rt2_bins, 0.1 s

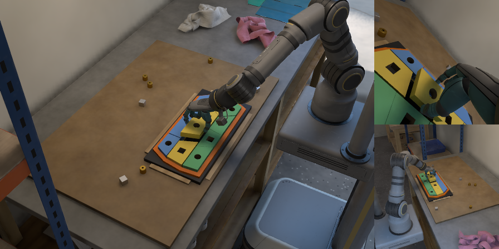R 384 356 917, 9 0 -100, 100 -1 9, 32, tips 13 8 104, 13 69 105, 5 37 53. Base. Camera -33 1183 1798, 34 -64 -69, -88 -48 1

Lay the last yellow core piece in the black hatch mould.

0 128 129 126 128 128 128 202 128 128 128 128 128 128 128 128 128 128 128 128
